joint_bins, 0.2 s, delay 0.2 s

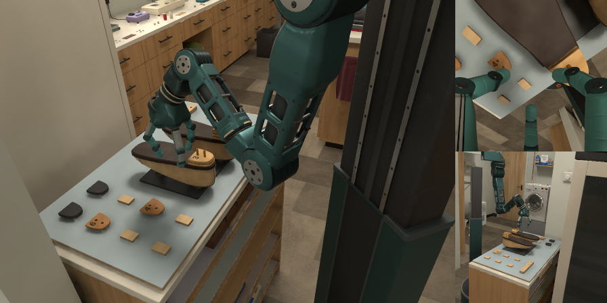R joints 68 8 122 25 -97 150, 259 -316 164, 0 1 -100, -89 46 0, 67, tips 0 -42 152, 36 21 152, -36 21 153. Torso joints 832. Base. Camera 351 427 664, -24 -79 -57, -94 33 -5

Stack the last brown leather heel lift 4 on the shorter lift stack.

112 124 106 115 159 140 115 128 128 128 128 128 128 128 128 128 128 128 128 128
